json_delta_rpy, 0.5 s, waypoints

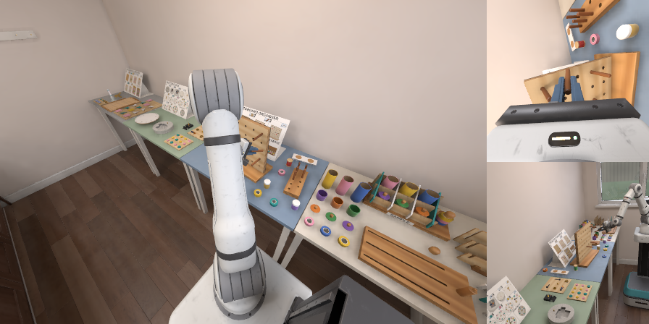R 347 -463 268, -18 -87 -45, 13 43 -89, 11. Base. Head -51 42. Camera -24 86 790, 47 -57 -67, -78 -63 0

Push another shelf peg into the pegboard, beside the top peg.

{"arm": {"position": {"x": 84.4, "y": 8.8, "z": 36.2}, "rotation": {"roll": -25.7, "pitch": -6.6, "yaw": 6.1}, "grip": 0.00}, "base": {"forward": 0.1, "left": 0.0, "turn_left": 0.0}}
